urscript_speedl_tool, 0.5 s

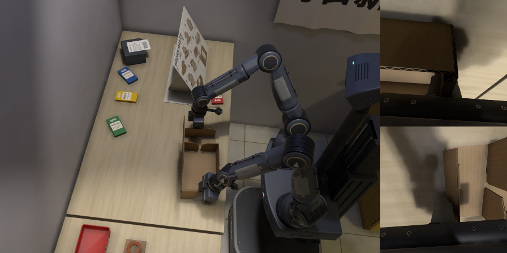R 114 1448 1015, 0 100 -8, -1 -8 -100, 0. L 115 1464 688, -46 89 0, -2 -1 -100, 9. Base. Camera 1485, 5 81 58, 100 -6 0

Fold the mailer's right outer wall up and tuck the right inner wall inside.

speedl(in_tool([0.001, 0.007, 0.022, 0.03, -0.05, 0.00]), a=5) # right
rq_move(254) # right
speedl(in_tool([0.000, 0.000, 0.000, 0.00, 0.00, 0.00]), a=5) # left
rq_move(236) # left
set_base([0.000, 0.000, 0.000])
